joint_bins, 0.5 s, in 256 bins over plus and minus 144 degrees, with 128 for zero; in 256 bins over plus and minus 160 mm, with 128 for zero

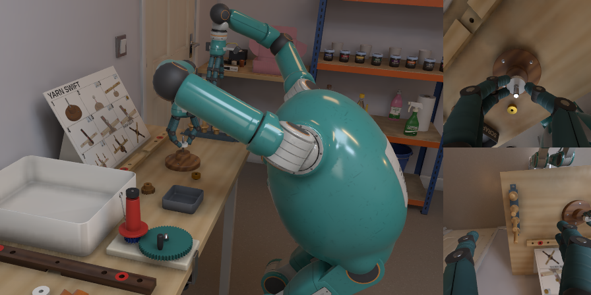R joints 149 95 -87 107 120 -110 -43, 419 -320 239, 0 0 -100, 0 100 0, 126, tips 0 -75 146, 12 74 147, -12 74 147. L joints 141 37 -91 94 -66 81 -52, 452 -51 84, 0 1 -100, -71 -70 -1, 23, tips 0 21 145, 12 -19 146, -12 -19 146. Torso joints 360. Base. Camera 22 1222 617, 21 -90 -38, -97 -25 6

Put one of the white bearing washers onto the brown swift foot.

128 128 128 128 128 128 128 255 128 128 128 128 128 128 128 128 128 127 128 127 129 127 127 128 17 128 128 128 128 128 128 128 128 128 128 128 128 128
